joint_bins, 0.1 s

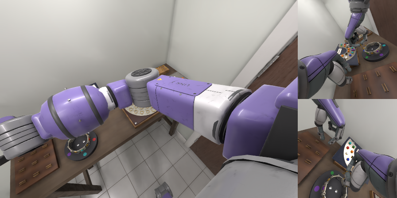R joints 92 0 -88 92 28 -100 84, 473 114 75, 0 -14 -99, 100 0 0, 0, tips 17 36 106, 19 53 108, 7 44 66, -10 41 59. L joints 83 58 -68 78 121 -56 -72, 538 245 74, 7 -19 -98, -31 93 -20, 16, tips 15 -31 124, 24 -61 125, 6 -62 125, -10 -40 66. Torso joints 430. Base. Head -34 52. Camera 149 -41 506, 51 -34 -79, -56 -83 0

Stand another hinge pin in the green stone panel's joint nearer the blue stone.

127 127 127 126 127 129 128 0 128 128 128 128 128 128 128 128 128 128 128 128 128 128 128 128 128 128 128 42 128 128 128 128 128 128 128 128 128 128 128 128 128 128 128 128 128 128
